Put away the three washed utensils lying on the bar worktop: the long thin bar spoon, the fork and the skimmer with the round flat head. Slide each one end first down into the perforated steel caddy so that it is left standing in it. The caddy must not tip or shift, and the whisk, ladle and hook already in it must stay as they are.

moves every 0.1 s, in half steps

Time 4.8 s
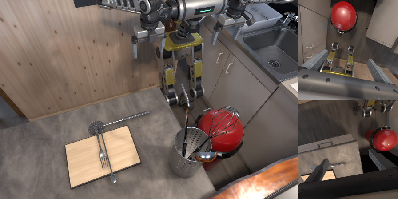C552 R504636419500600500593500537110e457602469 L593638446500600500407500463110e656595479

hold
R499500498500502500500
R496500495499506498500
R491500489498516494500
R485500482498526491500e492510506
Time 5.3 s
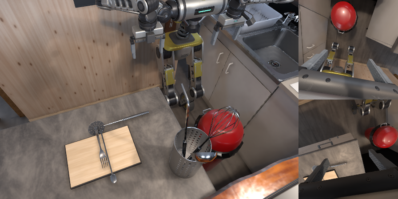C552 R504636418502600499595498531110e457603469 L593638446500600500407500463110e656595479

R475500474495538488500e492510509
R470500467496548485500e489516512
R462504461496556483500e488524510
R456508456498564478500e486528509
R449510451498572476500e486530509
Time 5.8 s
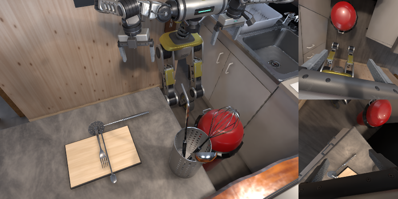C552 R493637407517598491596481479110e454608472 L593637446500600500407500463110e656595479

R444514448500578474500
R440522446504582473500
R437530443507586471500e492540496
R434536443510588471500e494544492
R437542443511588470500e497540490
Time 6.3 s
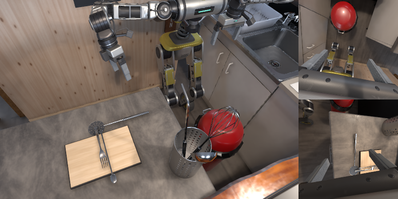C552 R476644392530593477545465418110e451618472 L593638446500600500407500463110e656595479

R440546443514586470500e500536487
R441548445515584472500e502534483
R447550445517582473500e503530479
R451550447516580476500e508526475
R455546452515576477500
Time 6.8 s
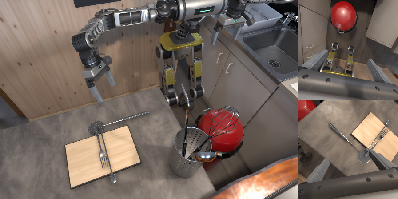C552 R461658378532588466466477409110e452627467 L593638446500600500407500463110e656595479

R457540455515570480500
R460534458514566483500e514512473 Le500502500
R465528461511560485500e514504476
R464522463510562487500e512500477
R467518470508552491500e512498480 Le498498501
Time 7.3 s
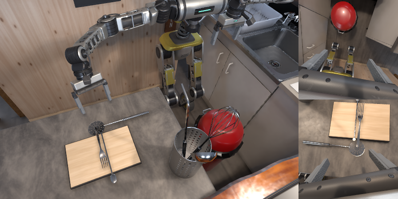C552 R452665368524588460419495441110e456630459 L593638446500600500407500463110e656595479

R472512476505540493500e510498484
R478504479503534495500e510498487
R481504487503526495500e507498489
R487502490500518497500e503496495
R492502494500512500500e502496499 Le500498500
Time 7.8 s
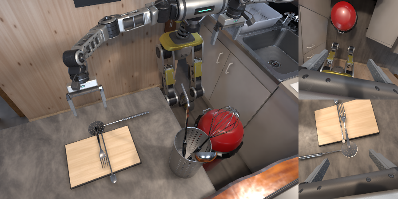C552 R446667364517588457407500463110e458629456 L593638446500600500407500463110e656594479

hold
hold
hold
R502510490500500500460
R507522481500500500460
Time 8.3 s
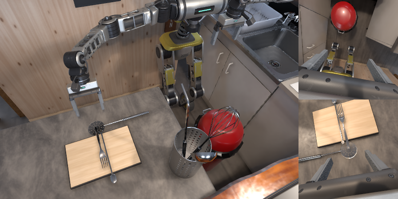C552 R447668362516588456406500465074e459629455 L593638446500600500407500463110e656594479

R509532474500498500460
R509536474500498500460
R508536475500500500463
R508538478
R507540481
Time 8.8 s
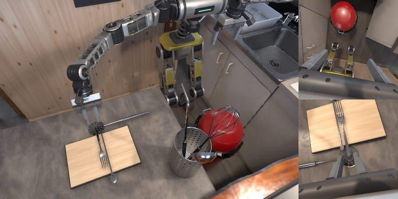C552 R449678356517589457407500464028e464632448 L593638446500600500407500463110e656594479

R507540484
R504536489
R503530495
R500518497
R500508497
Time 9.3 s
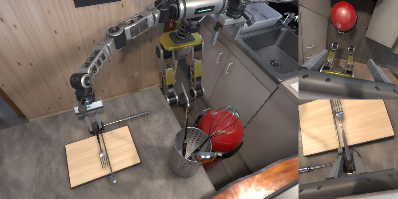C552 R450685354517589457407500464028e467635445 L593638446500600500407500463110e656594479

hold
hold
R500500500500500500472
hold
hold
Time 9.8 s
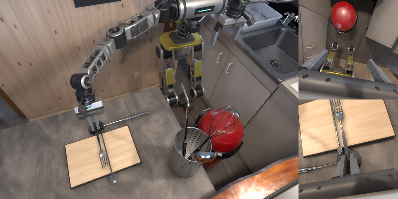C552 R450686353517589457407500464011e468635444 L593638446500600500407500463110e656594479

hold
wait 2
R501476502
R503450503500502497500
R516430510507518481500
R534420516513532463500
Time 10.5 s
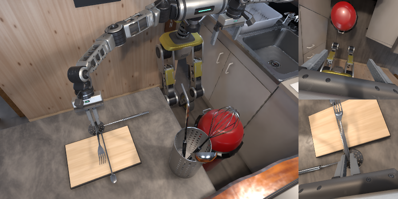C552 R452675355521588458404510473011e467632445 L593638446500600500407500463110e656594479

R548418517517538455500
R555422516520538452500
R560424513522536451500
R565424509522534451500
R565424506523534450500
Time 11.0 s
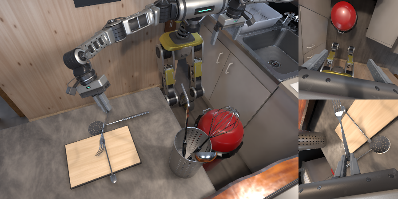C552 R468653358546581462416553511011e467627445 L593638446500600500407500463110e656594479

R565424503523534450500
R564424499524534451500
R563424494524532451500
R561424489525532448500
R560424484525532448500e509484492
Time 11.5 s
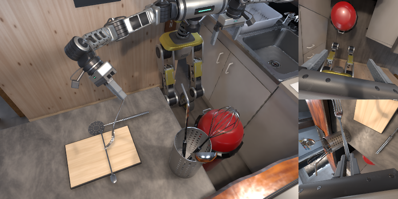C552 R485633356568562461457577546011e470623442 L593638446500600500407500463110e656594479

R559422480526530450500
R556422477526530450500
R557424471527530449500
R551426468527530449500
R549428462527528449500
